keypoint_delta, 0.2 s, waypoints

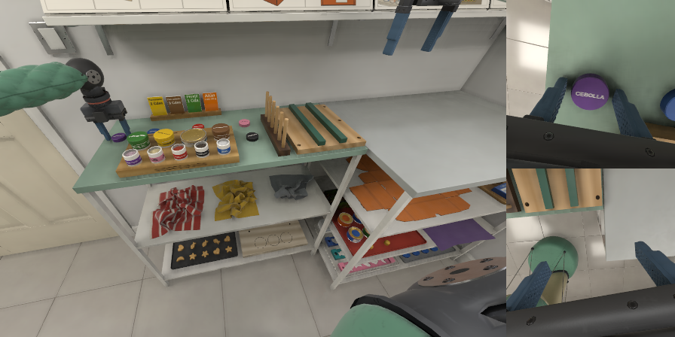R 359 89 517, 0 100 0, 94 0 34, 110. L -491 384 607, 0 100 1, 98 0 20, 60. Base. Camera 397, 0 67 74, 100 0 0

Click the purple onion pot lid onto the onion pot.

R500500500 L500500500477501496524501505 B500500500
